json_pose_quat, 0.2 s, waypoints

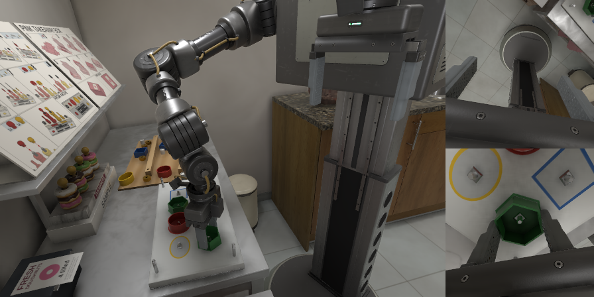R 464 -102 45, 0 0 -100, -84 -54 0, 54. L 321 138 396, 0 0 -100, 0 -100 0, 110. Base. Camera 681 302 506, -52 -73 -44, -79 61 -8
{"right": {"position": [0.464, -0.102, 0.045], "rotation": [0.000, 0.877, -0.481, 0.000], "gripper": 0.054}, "left": {"position": [0.321, 0.138, 0.396], "rotation": [0.000, -1.000, 0.000, 0.000], "gripper": 0.110}, "base": [0.000, 0.000, 0.000]}

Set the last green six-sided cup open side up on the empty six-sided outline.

{"right": {"gripper": 0.069}, "base": [0.000, 0.000, -0.001]}
